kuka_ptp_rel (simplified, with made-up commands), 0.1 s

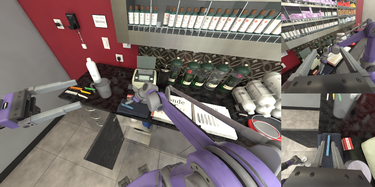R joints 14 -6 109 38 62 114, 450 -162 1018, 49 42 -76, 65 -76 0, 22. L joints 20 -18 74 86 109 75, 286 43 1368, 1 -100 -7, -99 -1 -12, 80. Torso joints 294. Camera 28 -38 1573, 59 -32 -74, -48 -88 0

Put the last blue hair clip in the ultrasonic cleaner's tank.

R: PTP_REL {A1 0.01, A2 0.08, A3 0.02, A4 0.00, A5 0.02, A6 0.00}
L: PTP_REL {A1 -0.06, A2 0.06, A3 0.02, A4 -0.01, A5 -0.06, A6 0.02}
